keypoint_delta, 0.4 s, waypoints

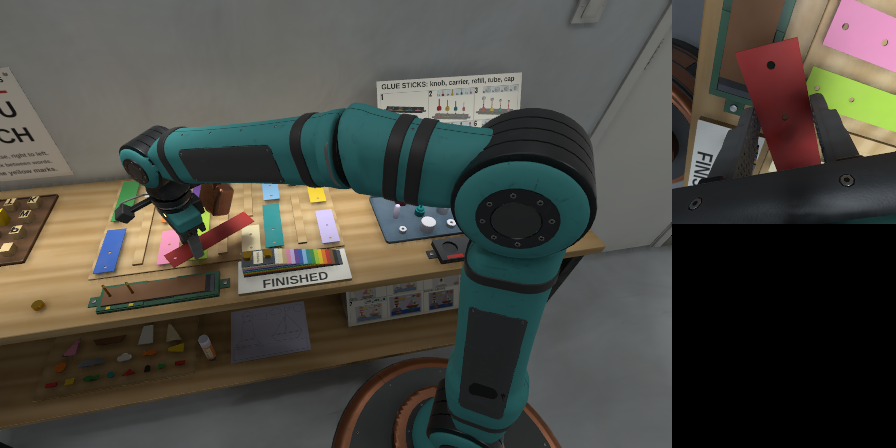R -292 581 507, 1 100 0, -69 0 72, 44. Camera 1448, 2 71 71, 100 -2 0

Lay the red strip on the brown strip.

R395511439470499489525499509
